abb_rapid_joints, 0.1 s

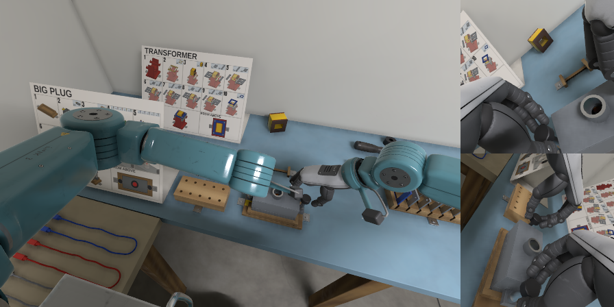R joints 80 45 -97 108 78 -40 -5, 437 -96 101, 1 0 -100, 36 93 0, 28, tips 15 25 125, 24 68 125, 6 68 125. L joints 74 20 -94 112 32 -97 103, 438 47 100, 0 0 -100, -98 -20 0, 21, tips 15 -28 124, 24 -64 125, 6 -65 125. Torso joints 383. Base. Head 15 48. Camera 120 21 577, 65 17 -74, 26 -97 0
T_ROB_R: MoveAbsJ [80.5,44.8,-96.8,107.6,78.5,-40.3,-5.3], vmax, fine, tool0;
T_ROB_R: g_MoveTo 27.9;
T_ROB_R: Set_thumb [14.9,25.0,124.5];
T_ROB_R: Set_index [24.1,67.8,125.0];
T_ROB_R: Set_middle [6.4,67.9,124.9];
T_ROB_L: MoveAbsJ [73.8,20.4,-93.7,112.1,32.3,-96.5,103.1], vmax, fine, tool0;
T_ROB_L: g_MoveTo 21.0;
T_ROB_L: Set_thumb [15.5,-28.3,124.3];
T_ROB_L: Set_index [24.0,-63.9,125.4];
T_ROB_L: Set_middle [6.1,-64.8,124.8];
Set_torso [382.7];
Set_base [0.0,0.0,0.0];
Set_head [15.1,48.0];

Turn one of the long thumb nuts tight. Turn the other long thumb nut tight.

T_ROB_R: MoveAbsJ [80.5,44.8,-96.8,107.7,78.4,-40.3,-5.3], vmax, fine, tool0;
T_ROB_R: g_MoveTo 28.1;
T_ROB_R: Set_thumb [15.1,25.2,124.5];
T_ROB_R: Set_index [24.1,68.1,125.0];
T_ROB_R: Set_middle [6.3,67.7,124.8];
T_ROB_L: MoveAbsJ [73.9,20.6,-93.8,112.3,32.3,-96.2,102.8], vmax, fine, tool0;
T_ROB_L: g_MoveTo 17.3;
T_ROB_L: Set_thumb [15.1,-28.1,124.2];
T_ROB_L: Set_index [24.0,-60.6,125.4];
T_ROB_L: Set_middle [6.6,-62.6,124.9];
Set_base [0.0,0.1,0.0];
